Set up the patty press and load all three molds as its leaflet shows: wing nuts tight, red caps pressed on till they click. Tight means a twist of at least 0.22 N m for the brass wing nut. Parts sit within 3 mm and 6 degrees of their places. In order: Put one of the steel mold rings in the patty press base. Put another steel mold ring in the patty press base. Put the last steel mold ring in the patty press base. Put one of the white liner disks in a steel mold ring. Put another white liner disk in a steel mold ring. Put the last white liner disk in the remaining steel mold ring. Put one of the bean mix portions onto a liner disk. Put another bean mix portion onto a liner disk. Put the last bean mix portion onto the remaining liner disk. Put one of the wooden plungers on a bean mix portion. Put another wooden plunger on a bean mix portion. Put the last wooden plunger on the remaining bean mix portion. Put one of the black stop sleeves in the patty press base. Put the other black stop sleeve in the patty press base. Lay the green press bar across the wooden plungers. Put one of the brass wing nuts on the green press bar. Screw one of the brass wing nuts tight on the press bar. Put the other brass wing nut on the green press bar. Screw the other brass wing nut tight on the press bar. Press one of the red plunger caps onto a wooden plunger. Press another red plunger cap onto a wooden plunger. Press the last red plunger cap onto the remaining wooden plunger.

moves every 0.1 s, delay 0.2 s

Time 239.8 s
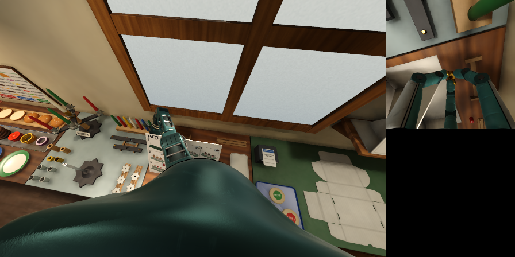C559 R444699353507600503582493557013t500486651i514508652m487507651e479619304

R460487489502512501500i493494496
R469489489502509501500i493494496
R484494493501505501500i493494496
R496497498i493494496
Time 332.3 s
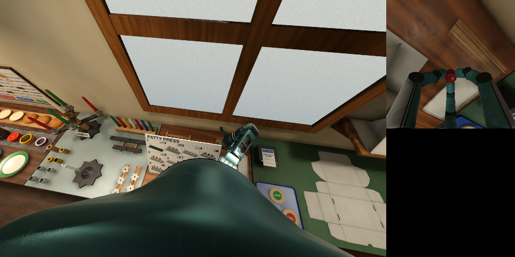C559 R557698333501600504600499499020t500481652i516509652m485509652e532632281

R506496495500506500500
R502499499500502500500
hold
hold
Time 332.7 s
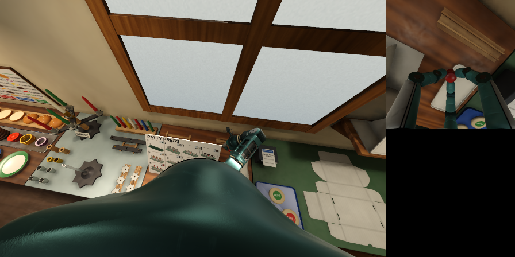C559 R562695329501600504599500483020t500481652i516509652m485509652e532634277

B499500500
B492500500
B478500500
B464500501
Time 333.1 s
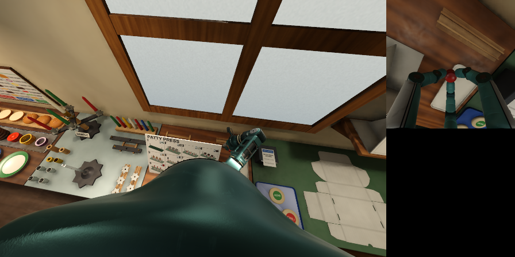C559 R562695329501600504598499482020t500481652i516509652m485509652e532634276

B453500501
B446500501
B443500500
B446500500
